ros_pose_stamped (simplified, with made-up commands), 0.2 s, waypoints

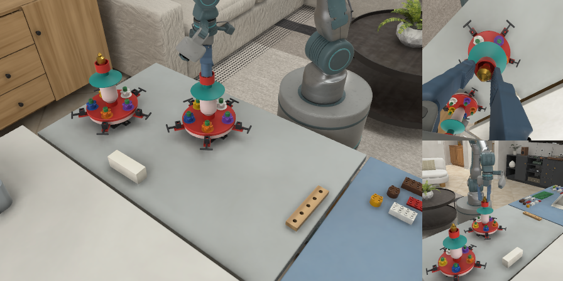R 445 -215 999, 0 -1 -100, 79 61 0, 35. Base. Camera 1216 465 1640, -56 -49 -67, -64 77 -3
pose: {position: {x: 0.4452, y: -0.2150, z: 0.9992}, orientation: {x: 0.443, y: 0.897, z: -0.003, w: 0.002}}
gripper: {position: 0.0353}
base: {forward: 0.0000, left: 0.0000, turn_left: 0.000}

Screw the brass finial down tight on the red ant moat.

pose: {position: {x: 0.4391, y: -0.2100, z: 0.9994}, orientation: {x: 0.200, y: 0.980, z: 0.002, w: 0.000}}
